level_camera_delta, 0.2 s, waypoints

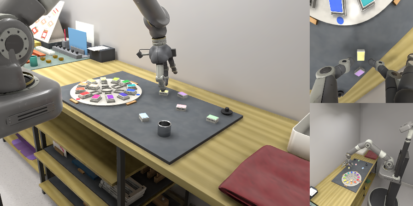R 59 428 1153, 17 99 2, 22 -6 97, 39, tips 0 -32 176, 30 125 157, 0 30 178, -30 122 160. Base. Camera 492, 2 41 91, 100 -4 0

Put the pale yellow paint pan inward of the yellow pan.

R500504500500500500499t500501500i500499501m500498500r500503497 B500500500
